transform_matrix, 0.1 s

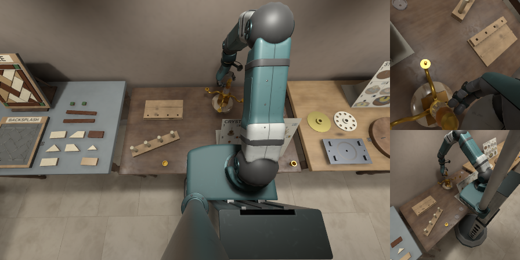R 580 -24 265, 10 -59 -80, -14 79 -60, 44, tips 15 17 124, 24 77 125, 6 76 125. Base. Head 0 69. Camera -4 173 988, 36 0 -93, 0 -100 0
matrix: -0.985 -0.137 0.105 0.580 -0.173 0.787 -0.593 -0.024 -0.001 -0.602 -0.798 0.265; gripper: 0.044; thumb: 0.015 0.017 0.124; index: 0.024 0.077 0.125; middle: 0.006 0.076 0.125
base: 0.000 0.000 0.000
head: 0.000 1.200

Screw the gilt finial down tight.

matrix: -0.794 -0.485 0.367 0.578 -0.608 0.634 -0.478 -0.025 -0.001 -0.602 -0.798 0.265; thumb: 0.015 0.016 0.124
head: 0.000 1.198
